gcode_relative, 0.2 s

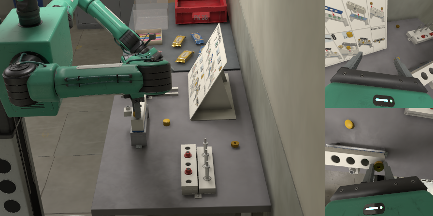R 378 74 139, 0 0 -100, 28 -96 0, 28. L 482 349 158, 69 -40 -60, -50 -86 1, 96. Base. Camera 558 -1699 1195, -4 86 -51, 100 2 -5

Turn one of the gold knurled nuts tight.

T1 G91 G1 X0.0 Y0.0 Z0.0 A0.0 B0.0 C-23.4 S17.9
